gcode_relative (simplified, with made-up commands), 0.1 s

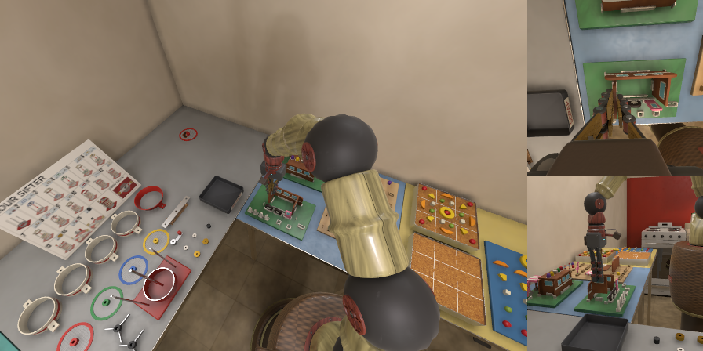R 561 277 116, -1 -1 -100, -26 -97 1, 6. Base. Camera 50 211 934, 57 12 -81, 21 -98 0

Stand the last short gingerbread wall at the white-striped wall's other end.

G91 G1 X-0.5 Y-0.1 Z-4.4 A0.0 B0.0 C0.0 S7.0
